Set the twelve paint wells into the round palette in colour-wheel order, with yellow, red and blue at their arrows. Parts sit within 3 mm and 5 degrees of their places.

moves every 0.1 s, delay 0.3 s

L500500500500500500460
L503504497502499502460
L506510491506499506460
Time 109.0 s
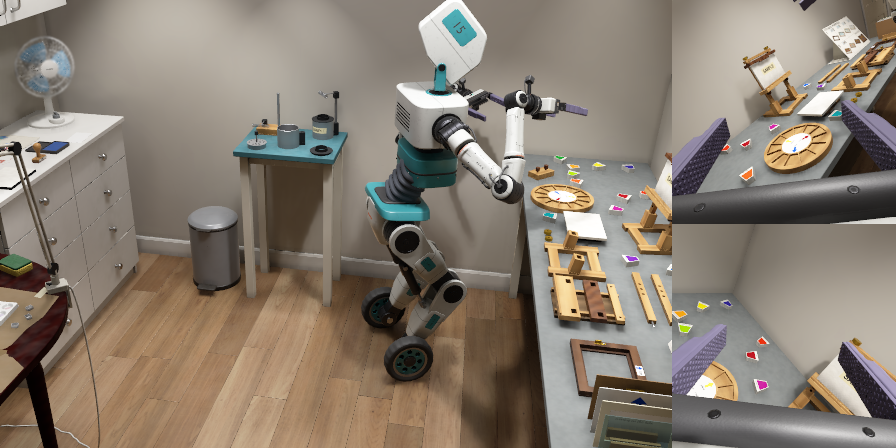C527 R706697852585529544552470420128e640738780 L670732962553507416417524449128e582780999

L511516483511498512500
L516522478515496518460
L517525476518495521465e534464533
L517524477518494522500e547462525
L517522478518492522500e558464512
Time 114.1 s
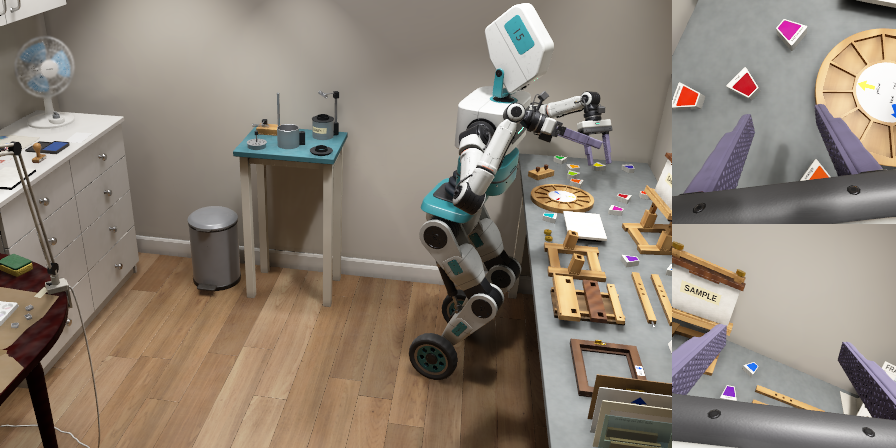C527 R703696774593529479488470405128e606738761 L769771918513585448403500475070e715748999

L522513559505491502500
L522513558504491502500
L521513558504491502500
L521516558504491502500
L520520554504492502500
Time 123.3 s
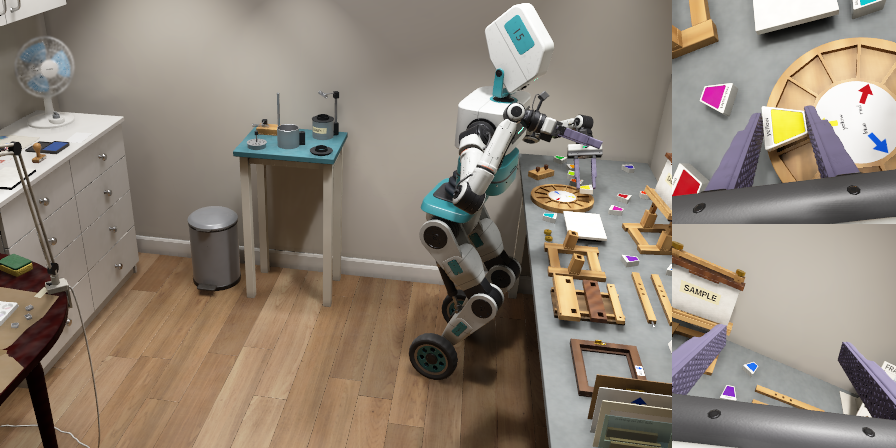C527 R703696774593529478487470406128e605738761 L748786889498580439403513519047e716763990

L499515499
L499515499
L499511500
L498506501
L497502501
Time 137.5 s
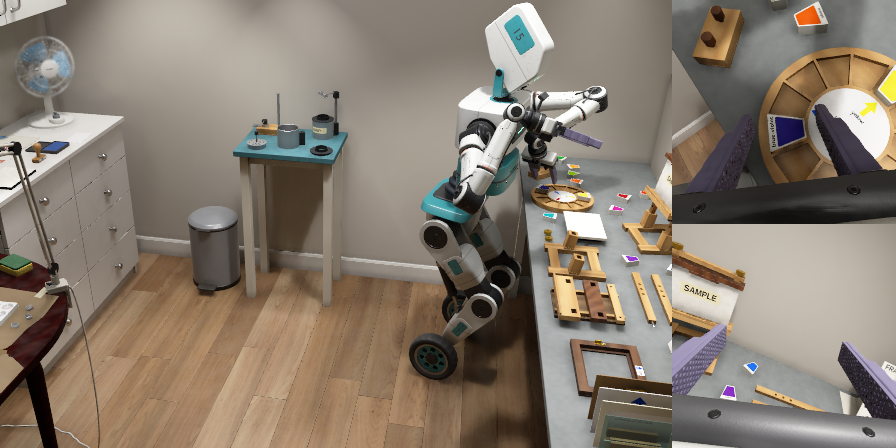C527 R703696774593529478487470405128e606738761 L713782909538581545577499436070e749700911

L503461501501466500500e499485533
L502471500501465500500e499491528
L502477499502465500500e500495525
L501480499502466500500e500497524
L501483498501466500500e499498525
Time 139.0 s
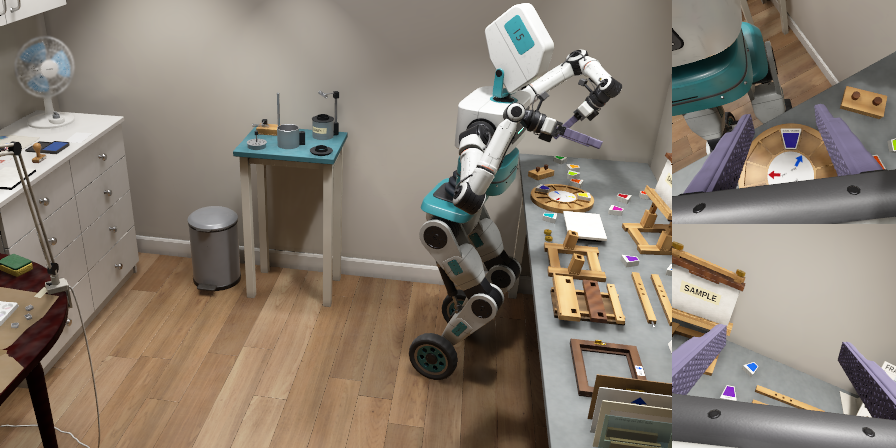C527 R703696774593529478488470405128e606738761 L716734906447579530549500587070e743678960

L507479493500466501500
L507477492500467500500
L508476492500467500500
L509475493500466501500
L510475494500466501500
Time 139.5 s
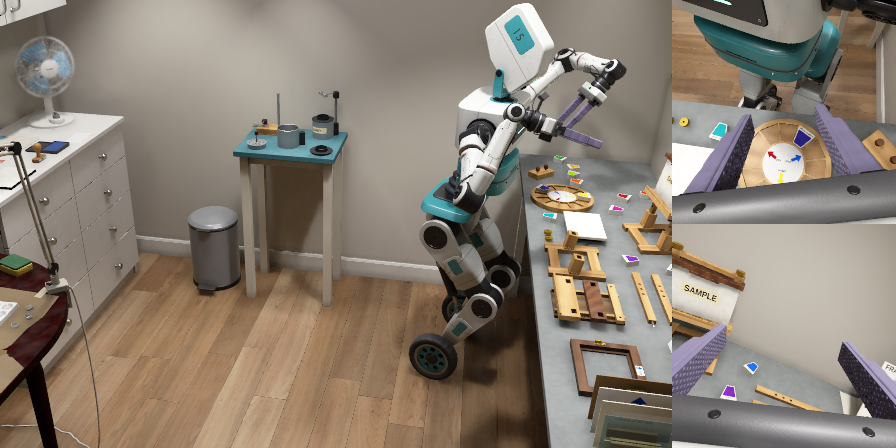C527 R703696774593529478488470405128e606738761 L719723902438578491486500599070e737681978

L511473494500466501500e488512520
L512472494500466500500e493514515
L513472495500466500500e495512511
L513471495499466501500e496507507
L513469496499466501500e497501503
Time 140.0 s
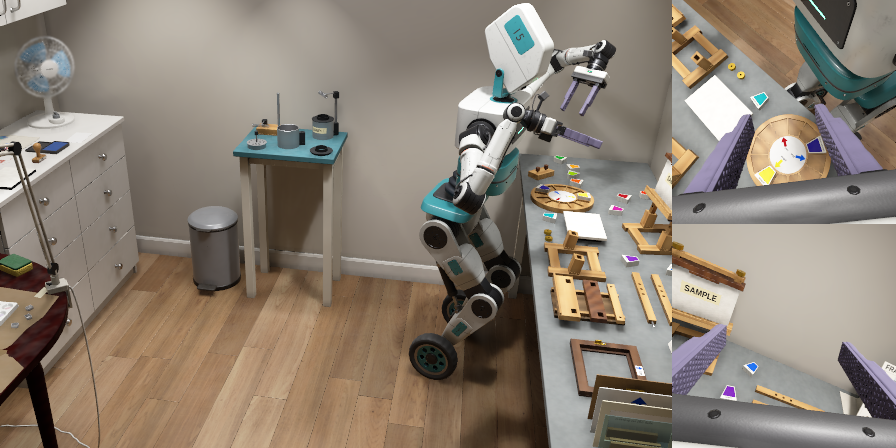C527 R703696774593529478488470405128e606738761 L725709898455578456430500571070e729686992

L514468496500466500500e499495499
L514468497500466500500e499487494
L514468498499466501500e499483491
L514469499499466500500e500479487
L513471500499467500500e499475484
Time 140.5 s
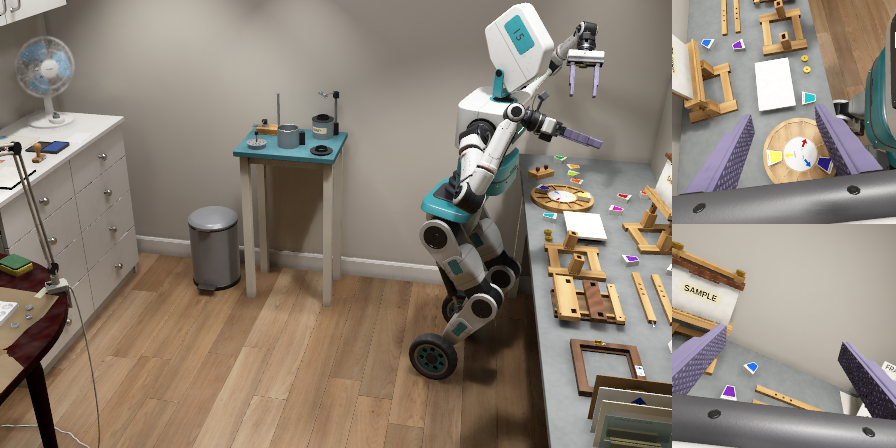C527 R703696774593529478488470405128e606738761 L732692896491577437401501515070e727688994

L510478500499472500500
L506487501499480500500
L503495501500490500500
L501499500500497500500
hold
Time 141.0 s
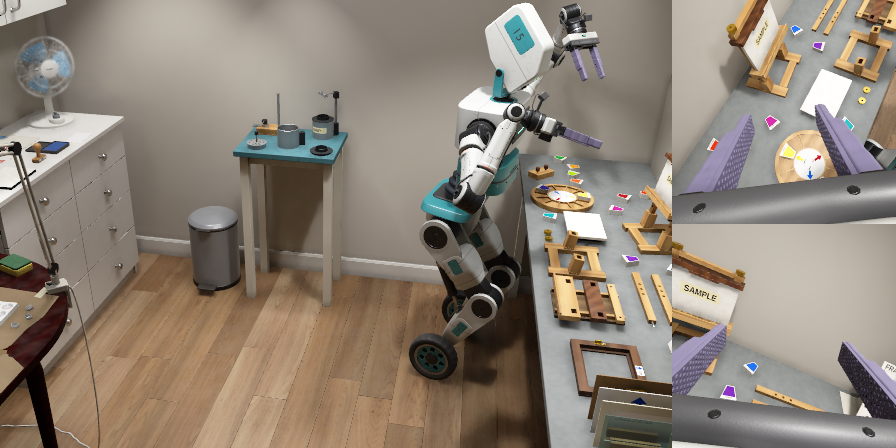C527 R703696774593529478487470405128e606738761 L739677895529577442410500456070e726677988

hold
B500500501
B497500511
B491500528
R500499501 L499500502 B486499544
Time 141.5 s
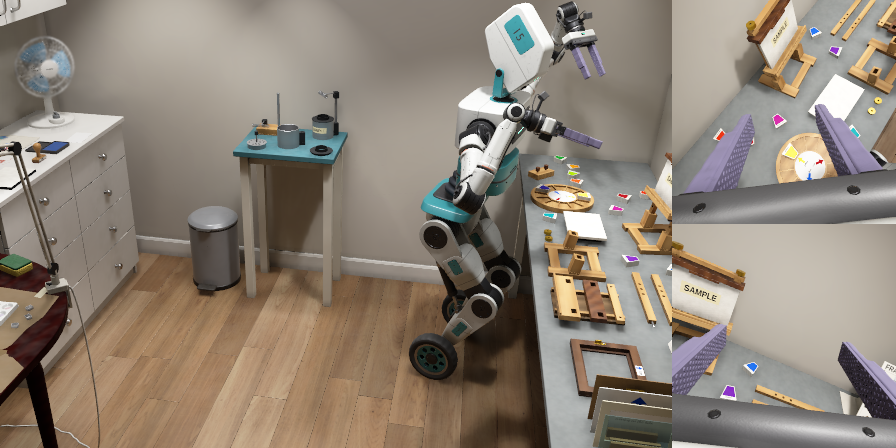C527 R703696774593529478488470405128e606738761 L739675895534576445415500447070e725675987

R500499502 B484499551
B486500547
L501500500 B490500532
B496500513
R499501498 L501500498
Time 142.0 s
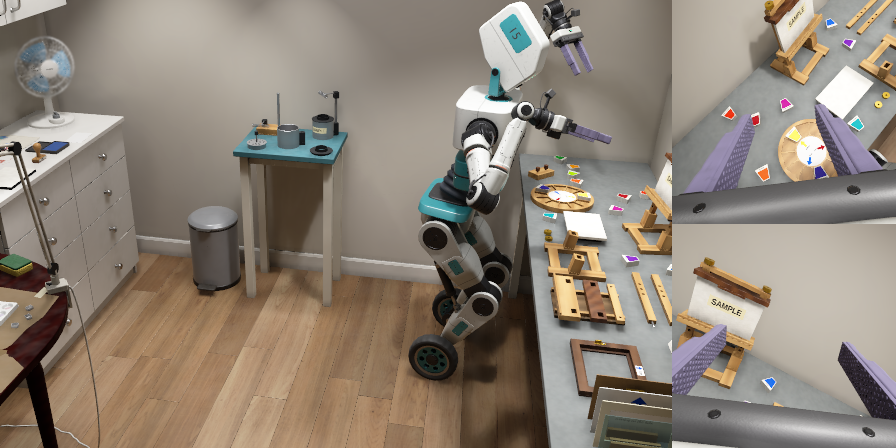C527 R713696786595529491500470405128e616738760 L733675912541576450423500437070e709675999

hold
R500500500
hold
hold
R501501502500500500460
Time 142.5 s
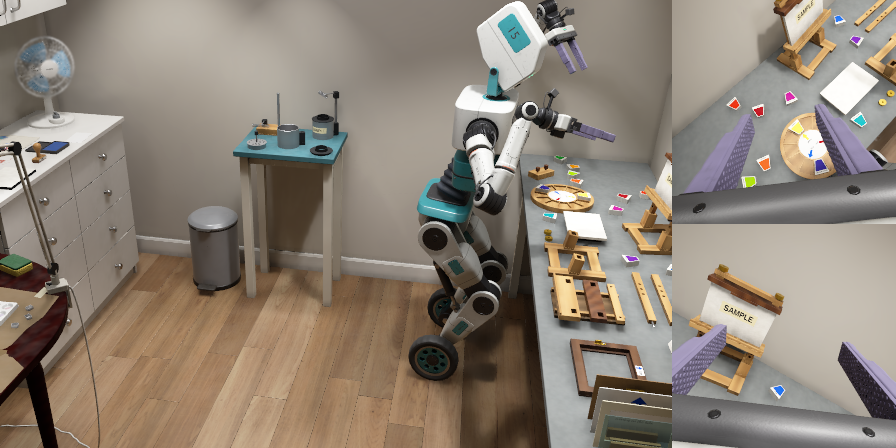C527 R716697789595529495504470405128e622738761 L731675916543576452425500434070e700675999

R503507511500497502460
R506514522501493504460
R510523537501489506500
R513531550501485508460
R514534556501484509465e522496500
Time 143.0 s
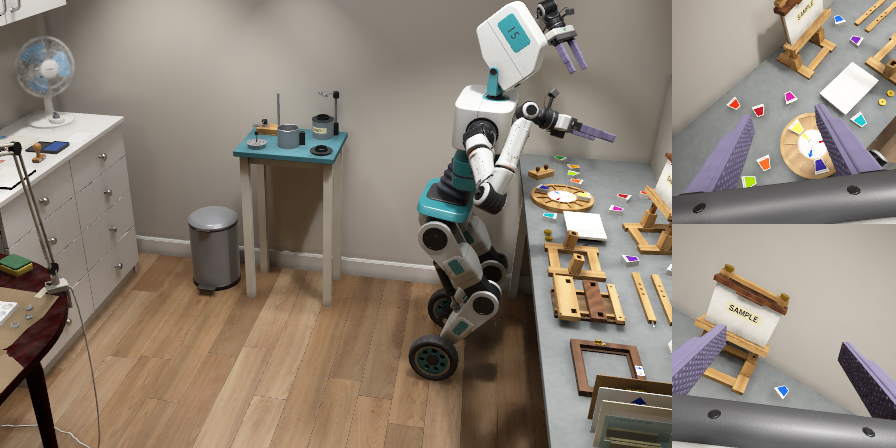C527 R716699793595531498508470405128e622737760 L731675916543576452425500434070e700675999

R514534557501484510500e535502502
R514533556500483510500e543507506
R513533556500483510500e547511511
R513533557499485509500
R513532556499486509500
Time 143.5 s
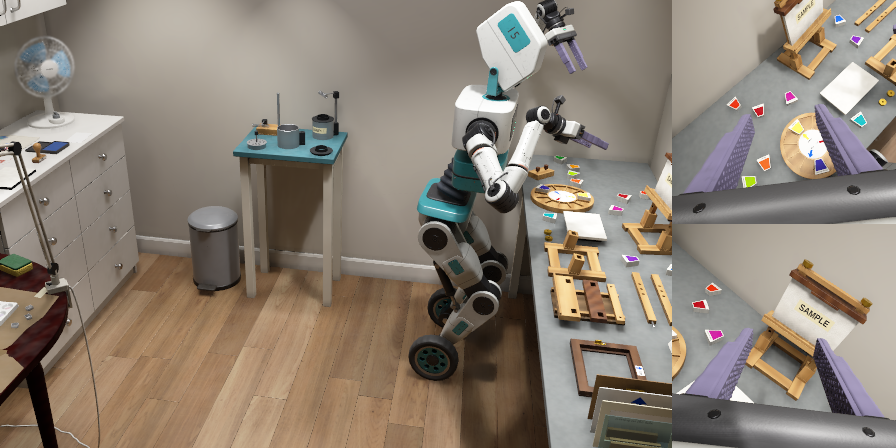C527 R724715820586546523537475411070e631736760 L731675916543576452425500434070e700675999

R513531555499486509500
R513530555498486508500
R513529555498488508500
R513528555498489508500
R514527555499490507500
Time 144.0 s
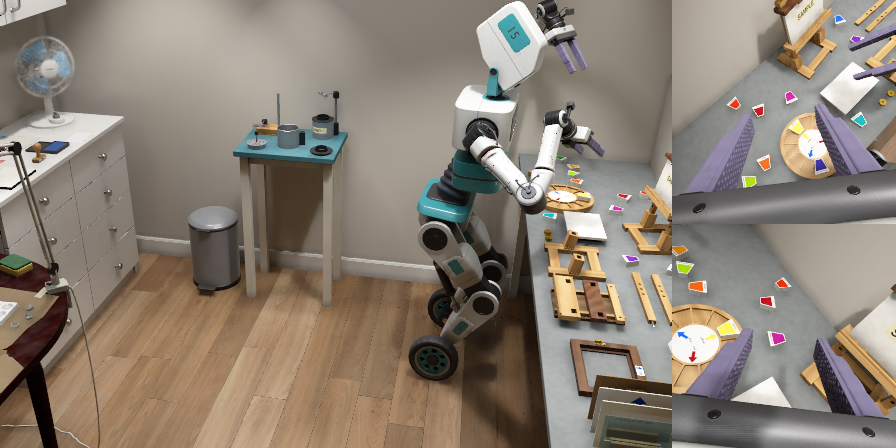C527 R731733851567560544564482425070e658741769 L731675916543576452425500434070e700675999

R514525555499491506500
R514524556499492506500
R515523556499493505500
R516522556499495504500
R516522555500496504500
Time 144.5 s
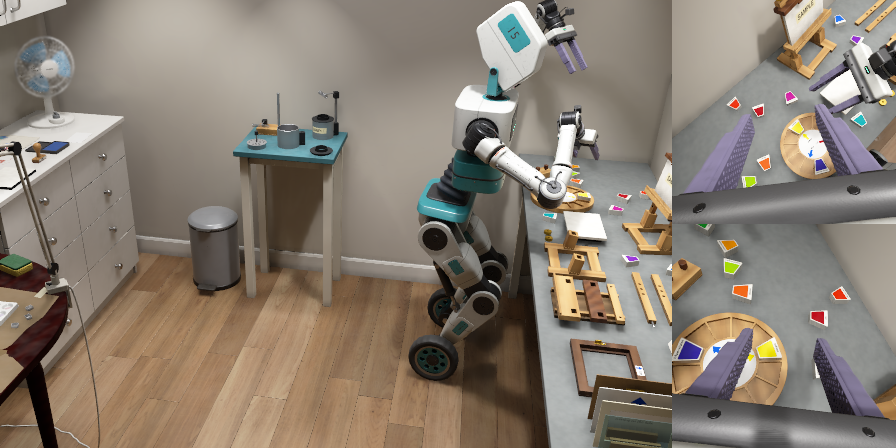C527 R739748881548570553580490440070e679745788 L731675916543576452425500434070e700675999

R517522555500497504500
R517523554501498503500e513505547
R516527553501499502500
R516532550501500502500
R514540542
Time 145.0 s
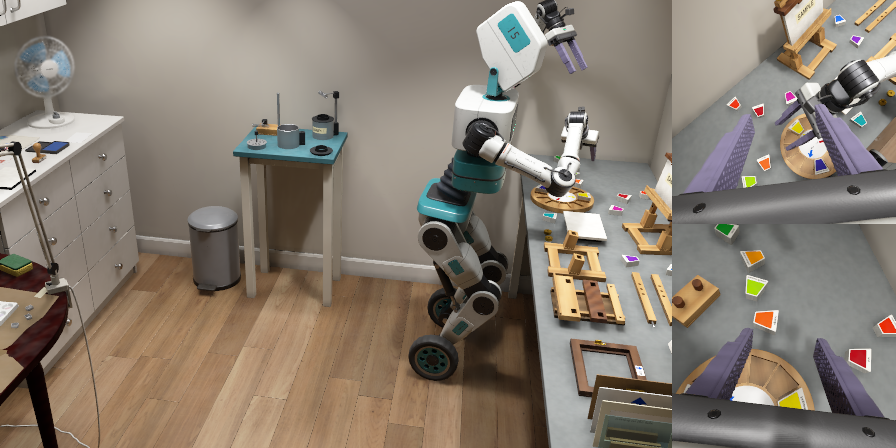C527 R747761912537575555585496448070e693745812 L731675916543576452425500434070e700675999

R511547532502501501500
R507543519
R504533507
R502518501
hold
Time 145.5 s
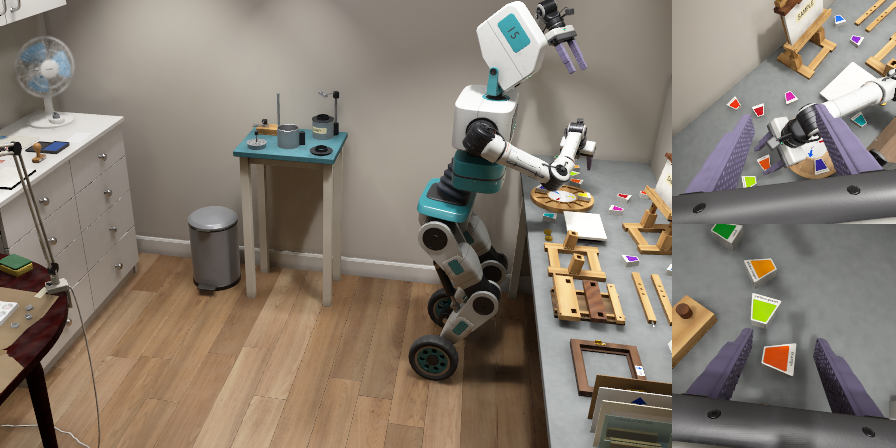C527 R754782935533576556586500449070e695749833 L731675916543576452425500434070e700675999

hold
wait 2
R500500500
R500504500
R500511500
R500517500
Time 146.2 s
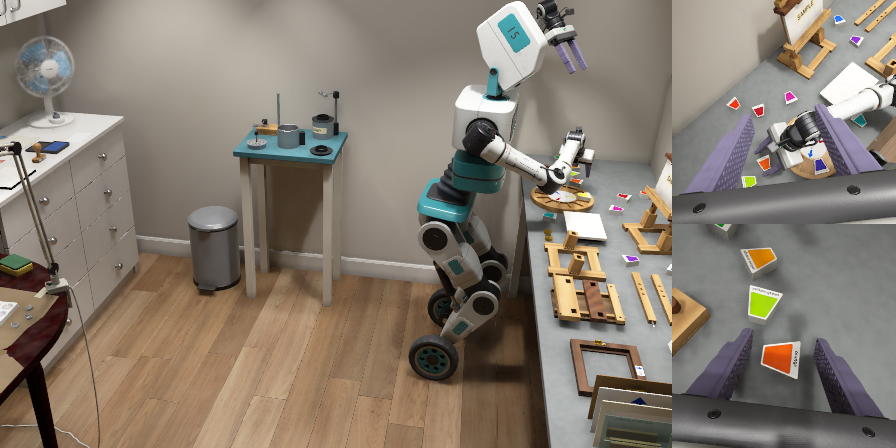C527 R754788935534575556586500448070e693753835 L731675916543576452425500434070e700675999

R500519500
R500515500500500500460
R500508500500500500460
R500503500500500500460
hold
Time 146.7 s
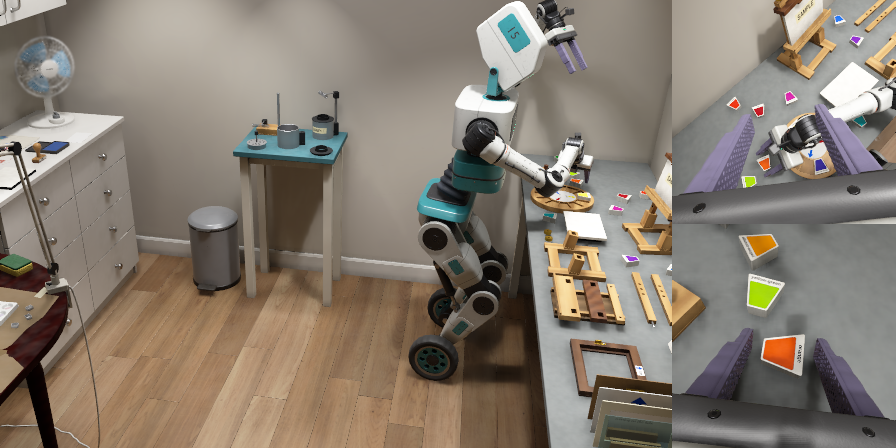C527 R754796936534575556586500448070e692756835 L731675916543576452425500434070e700675999

R500501499500500500460
R500500499500500500490
R500501500500500501490
R500500500500500501490
hold
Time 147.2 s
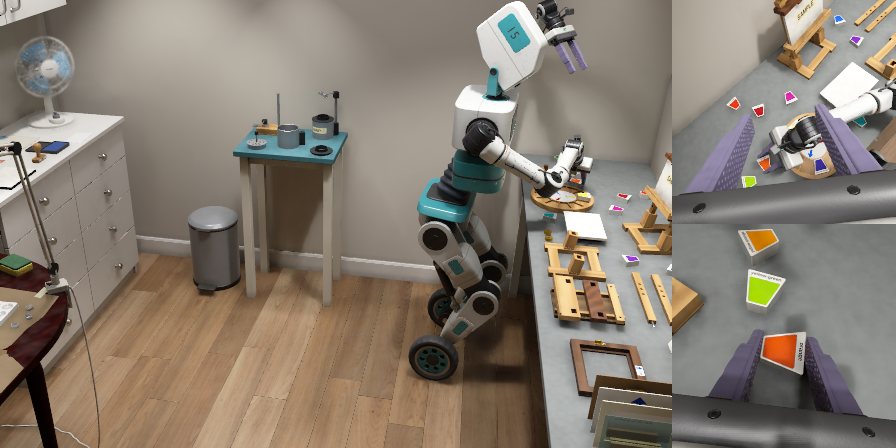C527 R754797936534575556586500448047e691757835 L731675916543576452425500434070e700675999

hold
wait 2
R499489497500501500500
R497477491499503499500
R493469475499508498500e500498479
R488469458499514498500e495504468
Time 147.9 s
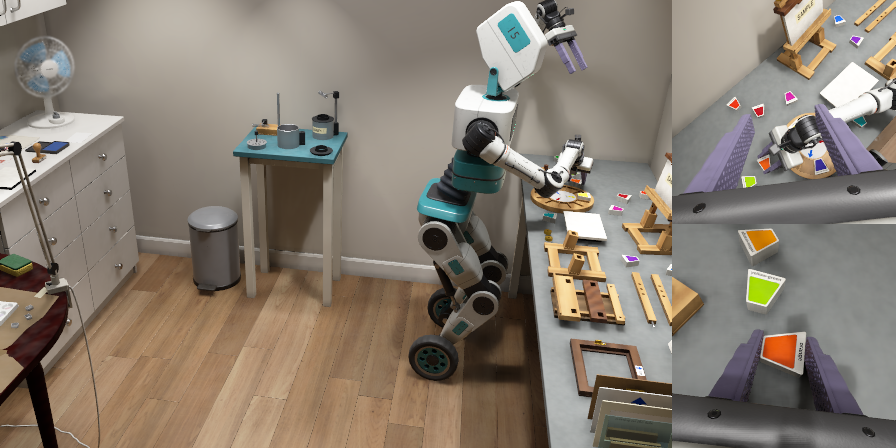C527 R754797935533576556586501448047e691756835 L731675916543576452425500434070e700675999

R484478445498518498500
R482488439497520498500
R482494437497521498500
R481498436497522498500
R481502436497522499500
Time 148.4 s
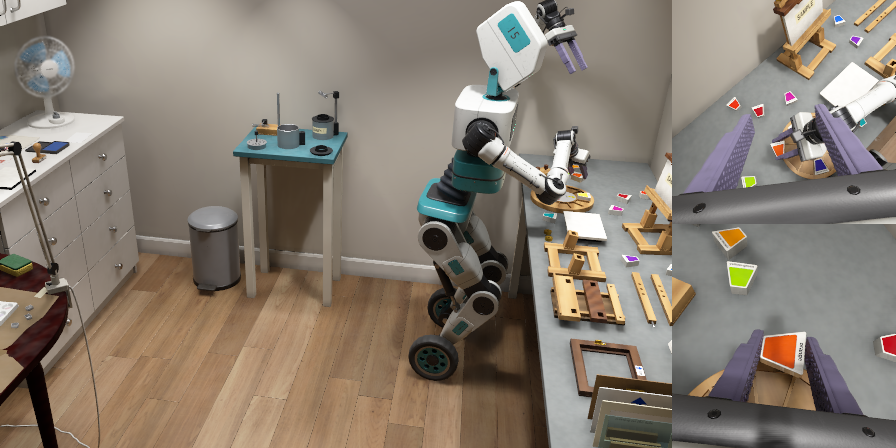C527 R748783915548575545571496430047e689757822 L731675916543576452425500434070e700675999

R481506438496520499500
R485509451497516499500e486499474
R489511467498512500500e491495480
R495508483
R498504494499502500500
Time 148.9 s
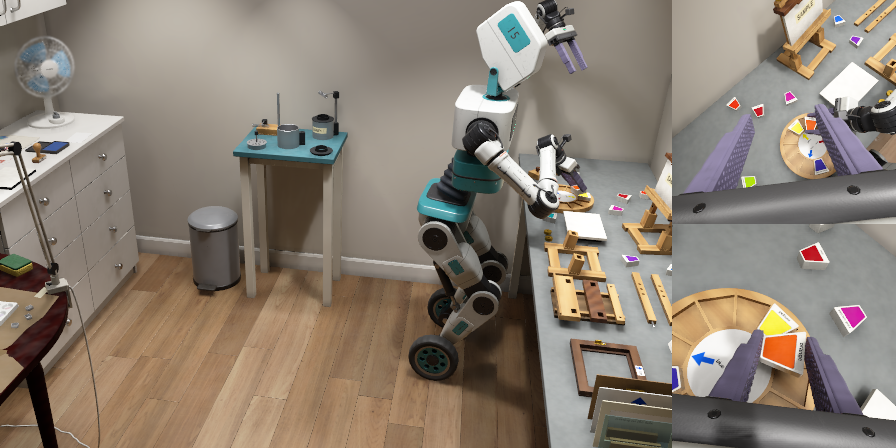C527 R738783882564575520540490409047e679762803 L731675916543576452425500434070e700675999

hold
R500500501
R500501501
R500508501
R500514501
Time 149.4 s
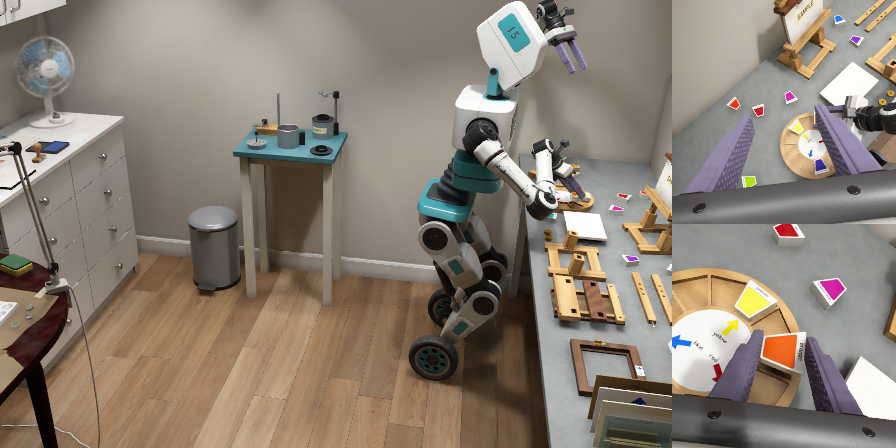C527 R736786875565575513532488406047e676761797 L731675916543576452425500434070e700675999

R500514500
R500511500
R499506502
R499502504501500501500
R499502502503500502500
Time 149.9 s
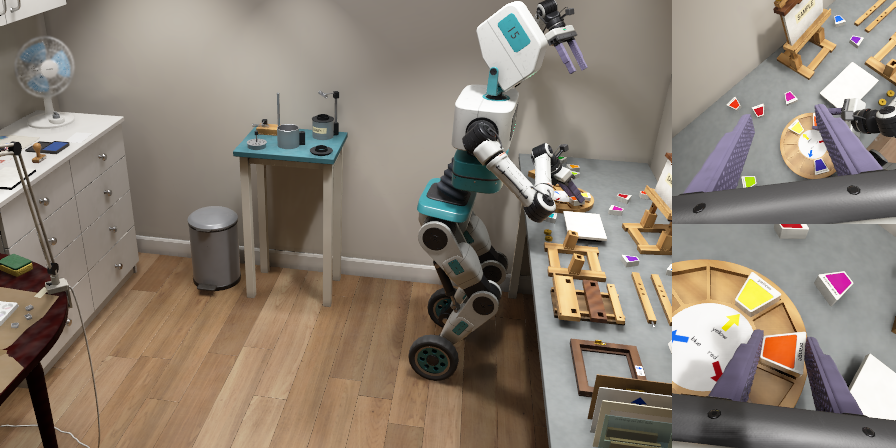C527 R736791876565575513532488406047e674762797 L731675916543576452425500434070e700675999

R500503500505500502500
R500504500507500502500
R500502500508500502500
R500501500505500502500
hold
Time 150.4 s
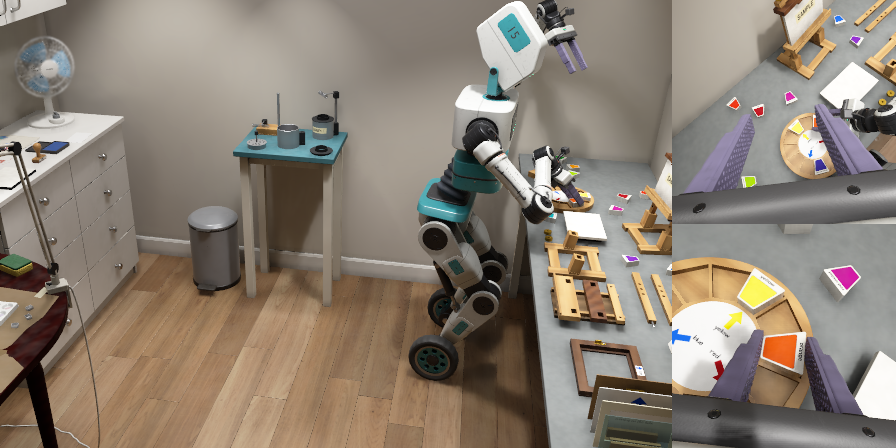C527 R736793876563575517533494406047e672763796 L731675916543576452425500434070e700675999

hold
R500500500500500500523
hold
hold
R500500500
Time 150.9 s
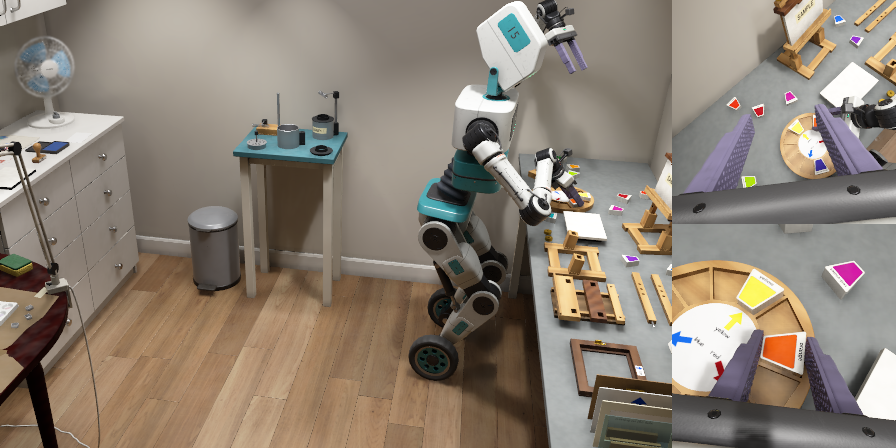C527 R736793876562576521533500405047e670764794 L731675916543576452425500434070e700675999

hold
hold
R500494500
R502487501
R510480504500495501500
R521477509499489502500
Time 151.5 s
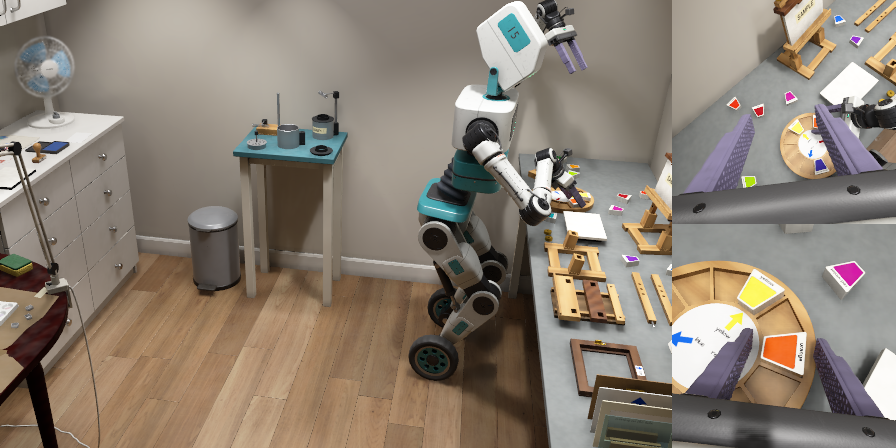C527 R736793876562576522533500405070e670764794 L731675916543576452425500434070e700675999

R535482515498483504500
R545489521497478505500
R550493522497477504500
R551497521498478503500
R551500520498482502500
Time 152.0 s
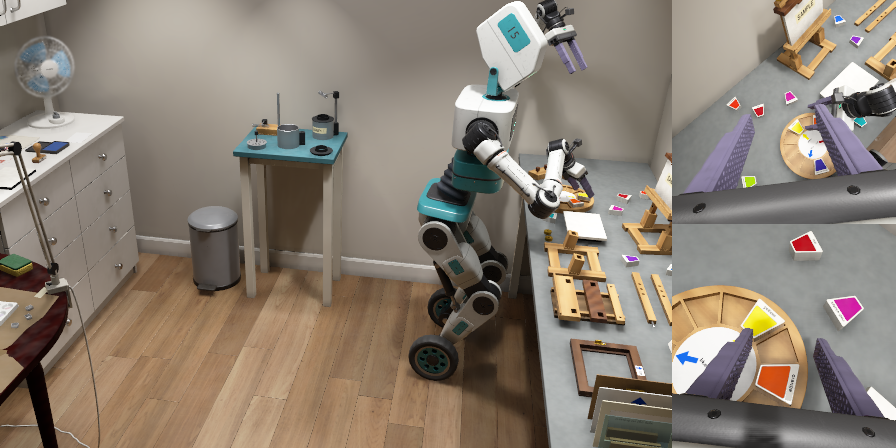C527 R745784880555578529547500411070e678756796 L731675916543576452425500434070e700675999

R550502519498486502500
R546504517498490501500
R541506515499494500500
R537509513499497499500
R530513510499498499500
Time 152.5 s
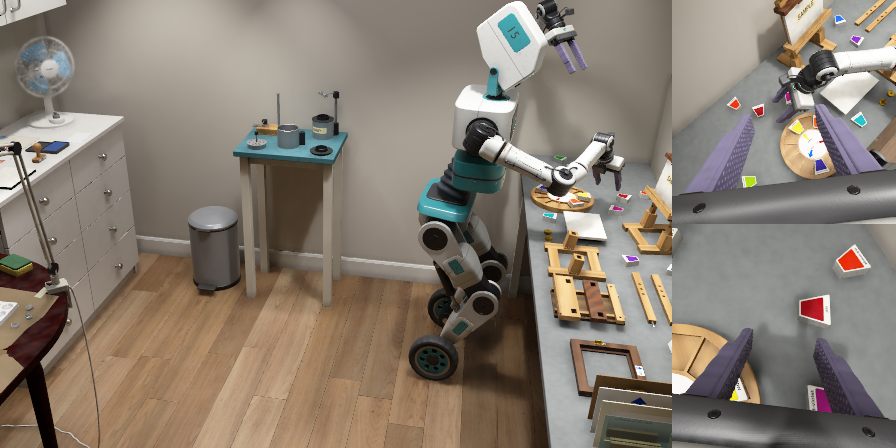C527 R772783891536583542575501434070e694743813 L731675916543576452425500434070e700675999

R520516506
R510511502
R504505500
hold
hold
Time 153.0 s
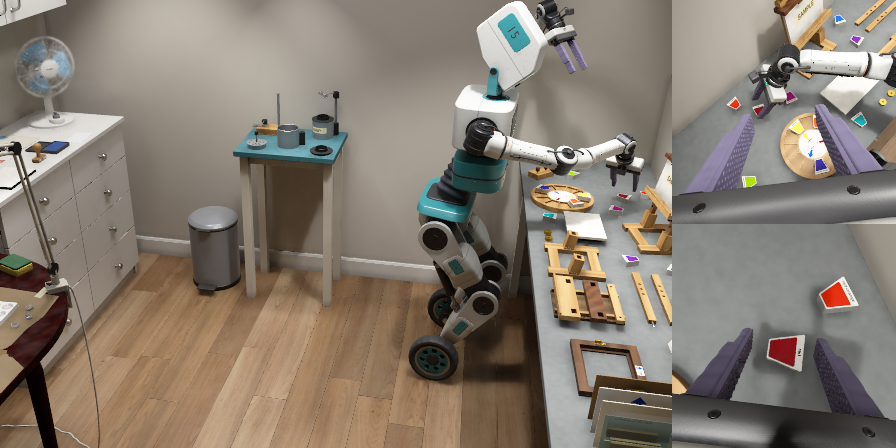C527 R789788898532584544580501440070e700734835 L731675916543576452425500434070e700675999

hold
hold
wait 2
R500508499
R500516499
R500519500
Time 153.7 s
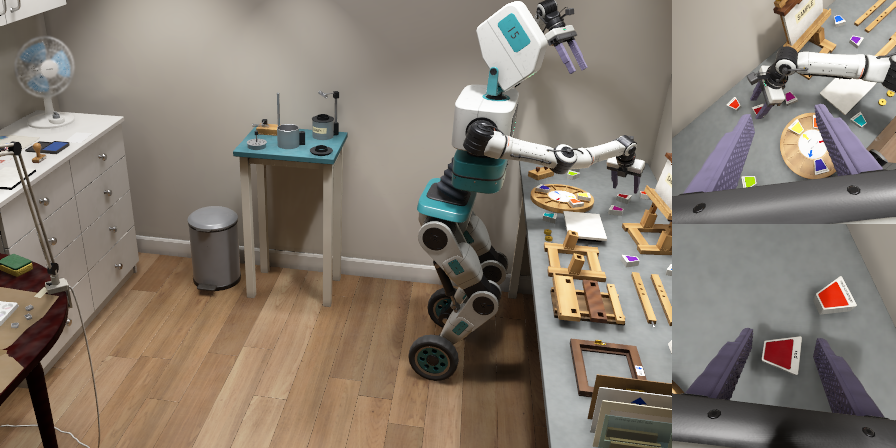C527 R790789898533584543580500440070e700734837 L731675916543576452425500434070e700675999

R499517501500500500460
R499511501500500500460
R500505500500500500460
hold
R500501500500500500460
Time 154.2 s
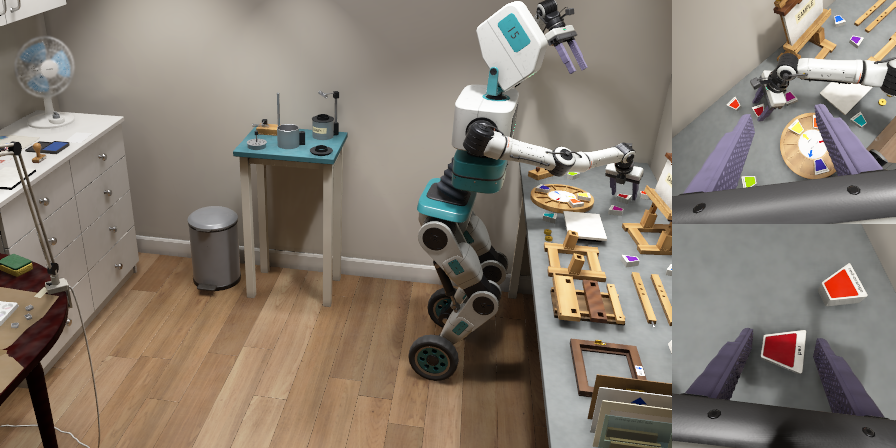C527 R790797898532584544580500440070e700737838 L731675916543576452425500434070e700675999

R500500500500500500460
R500500500500500500490
R500500500500500500490
R500500500500500500490
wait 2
R497489499500502500500
R493479498500505500500
R486477496499509499500
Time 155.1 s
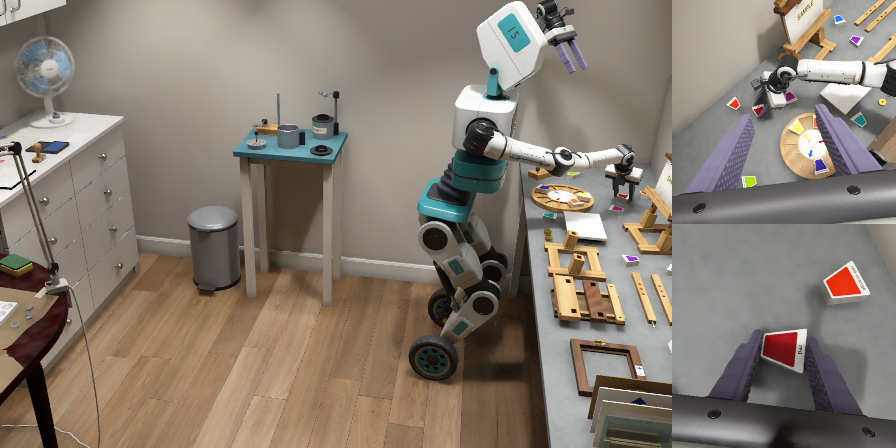C527 R790798898532584544580500440047e699737838 L731675916543576452425500434070e700675999

R478482494499513499500
R474485494500515500500e493511469
R471486493500517500500
R462488491499524500500
R453491488498530500500
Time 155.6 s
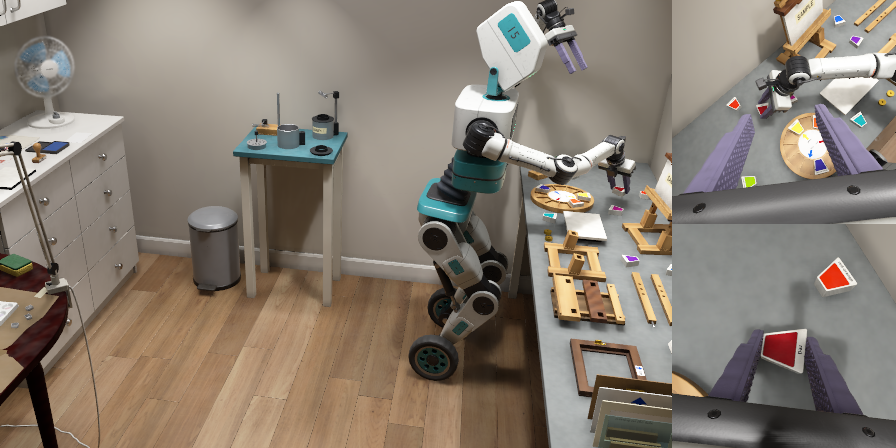C527 R783788895541584536569498428047e698739825 L731675916543576452425500434070e700675999

R450494487497533500500
R450497486497534500500
R449498486497534500500e505495512
R448499486497534501500e510482515
R446500486497534501500e511479520
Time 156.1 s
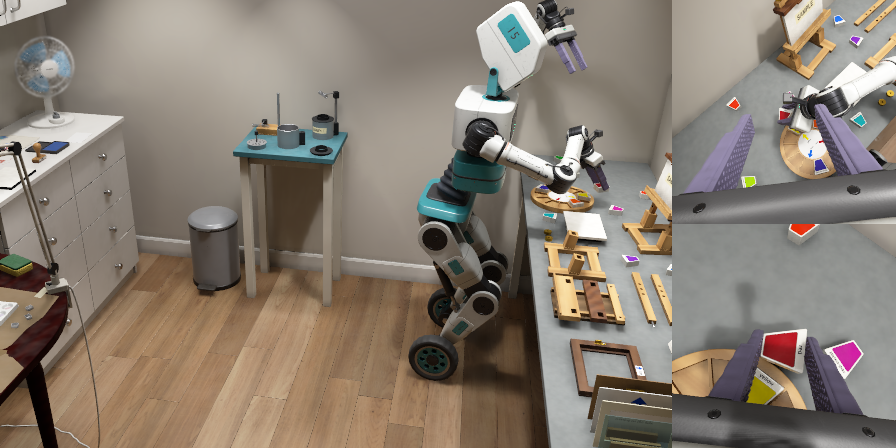C527 R760783889554584510525495403047e695744815 L731675916543576452425500434070e700675999

R444502486497533502500e511477524
R442503486497533502500e513462524
R444505487497532502500e511457526
R457508489498526502500e506469522
R472508493499518502500e503484513
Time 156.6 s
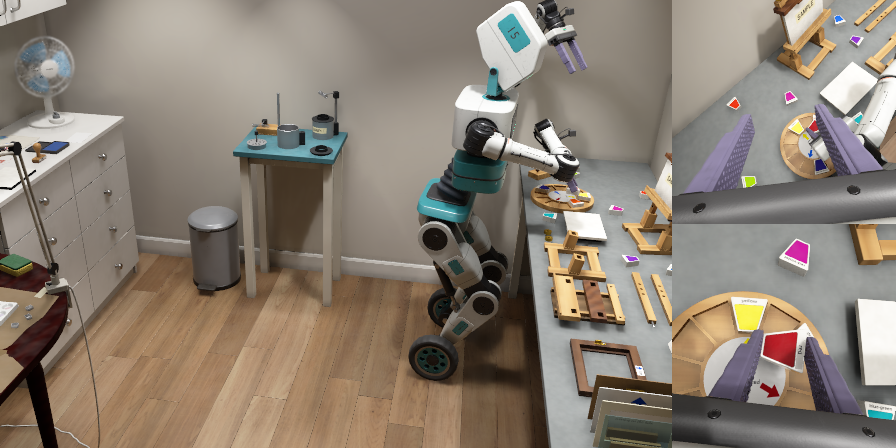C527 R731783882548583473464491407047e699737824 L731675916543576452425500434070e700675999

R487505497499510502500e501496508
R496501499e500500504
Re500499500
hold
R500502501
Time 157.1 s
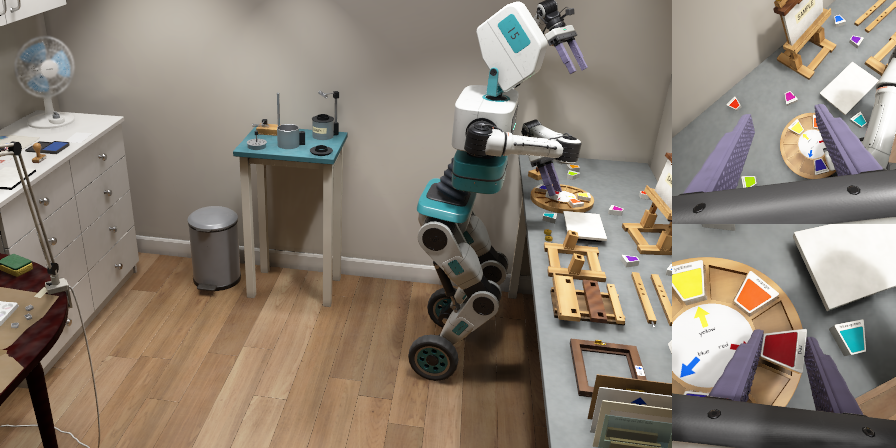C527 R715786878534583456434488426047e702724833 L731675916543576452425500434070e700675999

R500509501e501495500
R500515501e501492502
R500514500e501492501
R501510501501500500500e500494503
R502505503e500494504
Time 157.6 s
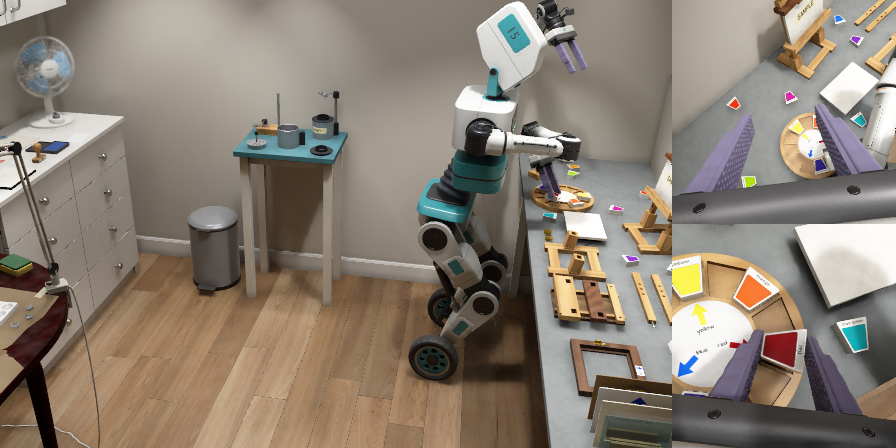C527 R714789878534583456434488425047e702723833 L731675916543576452425500434070e700675999

R502502503e500493504
R501502501503500498500e500497498
R500502500505500496500e500499492
R500503499506500495500
R500502499506500495500
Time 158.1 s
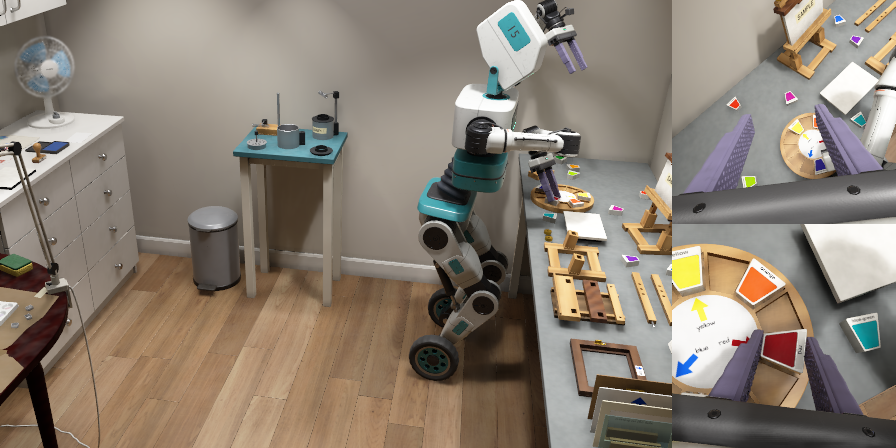C527 R715793878535583457434489425047e702719835 L731675916543576452425500434070e700674999

hold
hold
hold
R500501500500500500523
hold
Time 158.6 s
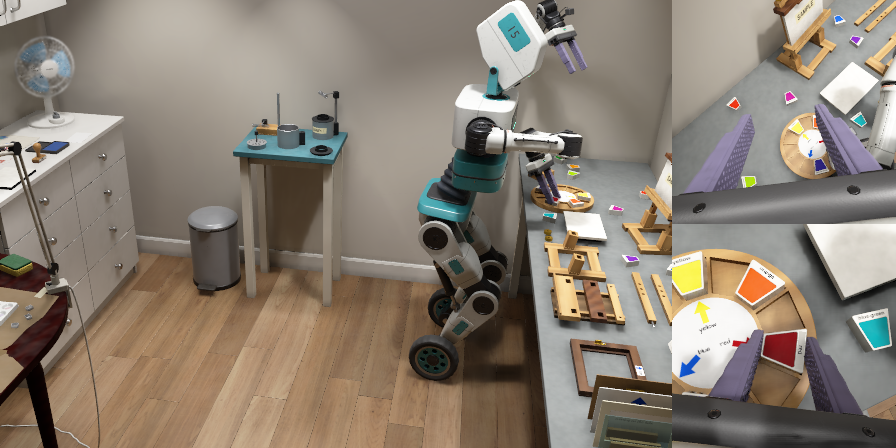C527 R715794878541584465434500425047e702719831 L731675916543576452425500434070e700675999

hold
hold
R500500500
hold
hold
hold
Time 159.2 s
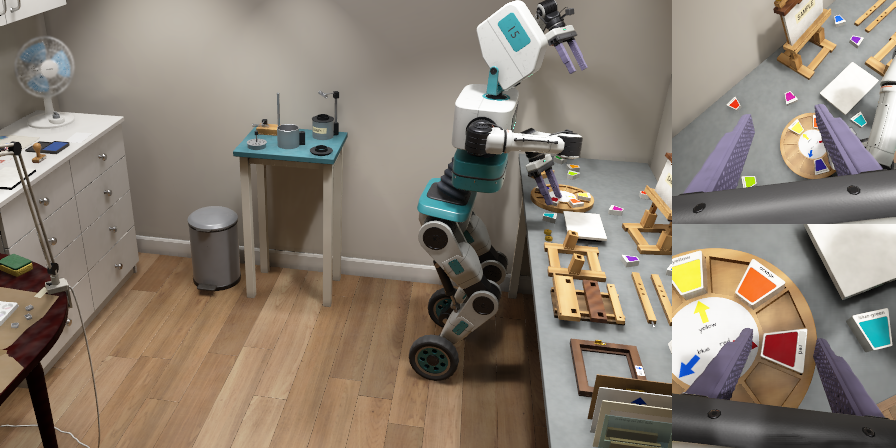C527 R715794878541584465434500425070e702719831 L731675916543576452425500434070e700675999

hold
R500493500 L510507499500496500500
R500485500 L522516497500491500500
R501479499e500481498 L536527496500485500500
R502475498500498500500e499469497 L547536496500480501500
R506469496500496500500e496458493 L551540497500477501500
R511466492500493500500e493459486 L550542499501475500500
R516469487499488499500e491469476 L548543503501472500500
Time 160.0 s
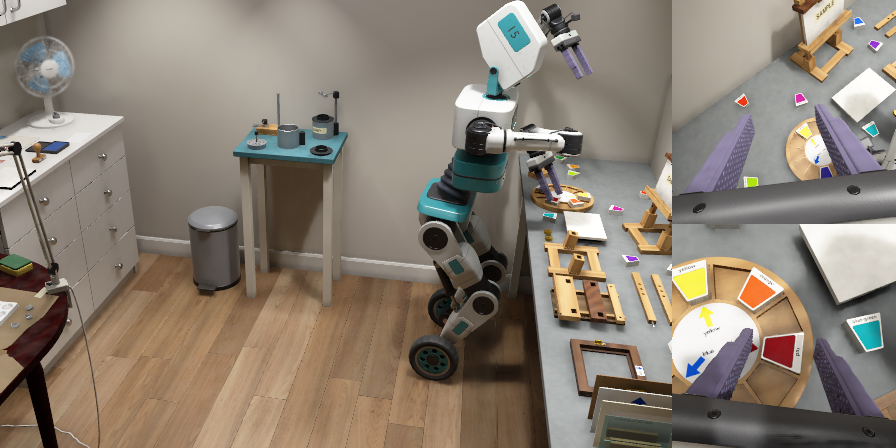C527 R715789878541584465434500425070e702715830 L740682915549576458435500424070e702676999

R519474484499483499500 L546545506500470500500
R520479483499481499500 L543546510500469500500
R518483483499480498500 L538547514500467500500e519494473
R515485484499480498500 L532545519500466500500e518495471
R512485484500480498500e480501455 L525543523500466500500
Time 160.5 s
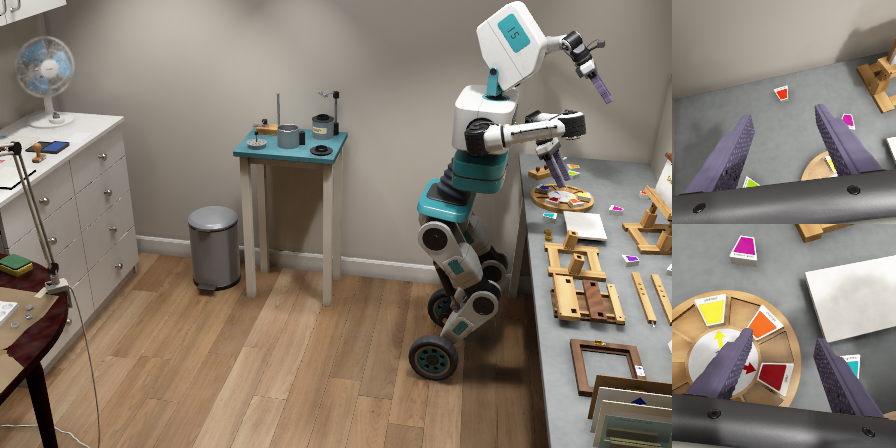C527 R722772873548583472449500414070e698697819 L766705915561578486478500402070e710675995

R508485486500479498500e477504455 L517542528500465500500
R504485487500479498500 L510539532500465500500
R501483488500479498500 L501537537500466500500
R498481489499480499500 L494536542499466500500
R494480489499480499500 L487535546499466500500
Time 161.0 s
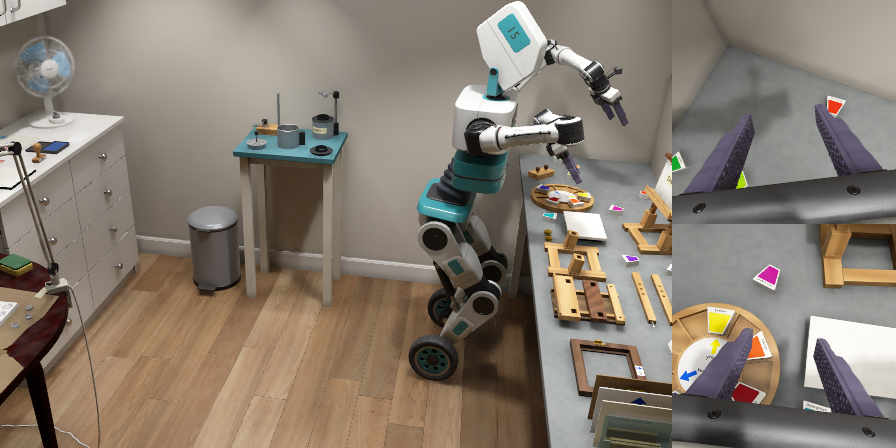C527 R729764864557581492486501401070e688694795 L782730926557578525540500409070e720674981

R490479491500479498500 L481535550499467501500
R486478491501479498500 L476535550500470501500e500515517
R482476491501479498500 L474536548500472500500e497515521
R478474492500480499500 L473539544499475500500e496519522
R475474493500480499500 L474545539499478501500
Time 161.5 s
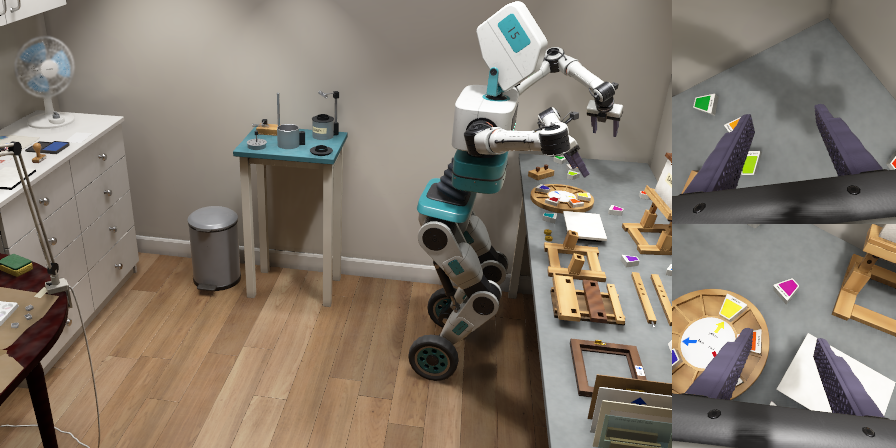C527 R727753858559579515525500403070e669695775 L778750950530579553587500451070e726682980

R473474494501480499500 L479551530500483500500
R472476494501481499500 L485554521500487500500e504531511
R477482496500484499500 L491546512500492500500e505530507
R485489498500488500500 L496535505500496500500e505524502
R492495499 L500518501e504515499
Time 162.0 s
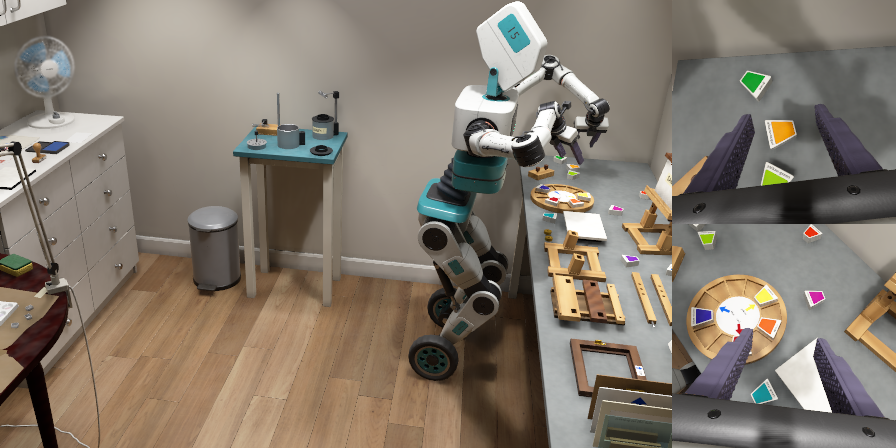C527 R714739854551577538559500419070e645699762 L765773972504580560600500493070e724693991

R498499500500498501500
R500500500 L500500500499500500500
hold
L500501499
L501507499
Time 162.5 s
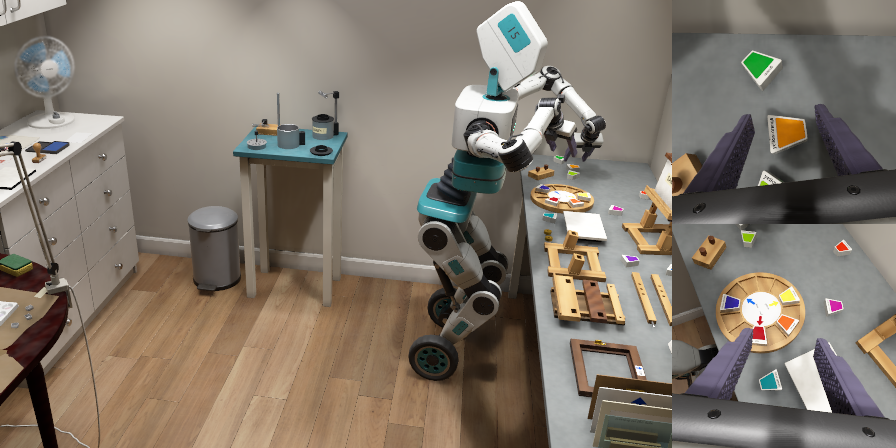C527 R707733853544576547573500431070e638701760 L763789976499580560600500502070e726704993

L501514499
L501518500e503510498
L501517500500501500460e502514500
L500512500500501500460e501511501
L500506500500500500460
